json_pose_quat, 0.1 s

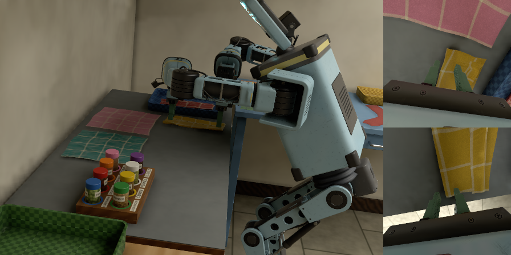R 358 13 41, 0 0 -100, 31 -95 0, 31. L 557 63 41, 1 1 -100, 30 -95 0, 33. Base. Camera -222 1820 720, 34 -87 -35, -91 -40 11
{"right": {"position": [0.358, 0.013, 0.041], "rotation": [0.001, -0.987, -0.158, 0.002], "gripper": 0.031}, "left": {"position": [0.557, 0.063, 0.041], "rotation": [0.002, -0.988, -0.152, -0.007], "gripper": 0.033}, "base": [0.000, 0.000, 0.000]}

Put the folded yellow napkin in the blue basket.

{"right": {"position": [0.359, 0.006, 0.026], "rotation": [0.000, -0.987, -0.159, 0.003], "gripper": 0.033}, "left": {"position": [0.559, 0.056, 0.026], "gripper": 0.035}}
